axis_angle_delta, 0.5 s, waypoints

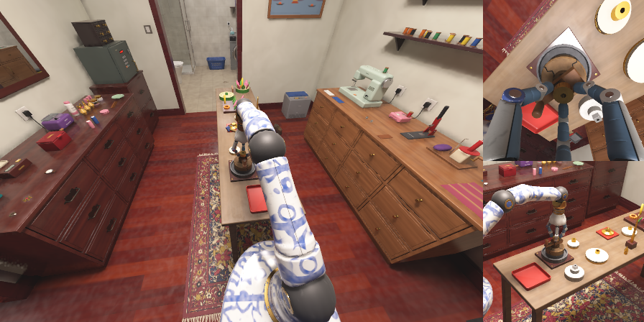R 624 129 941, -1 1 -100, 45 -89 -1, 37, tips 0 -27 147, 22 14 147, -23 13 147. Base. Head -1 46. Camera -11 150 1508, 71 -1 -70, -2 -100 0

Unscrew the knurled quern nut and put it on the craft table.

position: 0.0 0.0 -0.2; rotation: -0.01 0.01 -1.00 62.7; gripper: 3.7; index: 0.0 0.0 0.0; middle: 0.0 -0.1 -0.1
base: 0.0 0.0 0.0
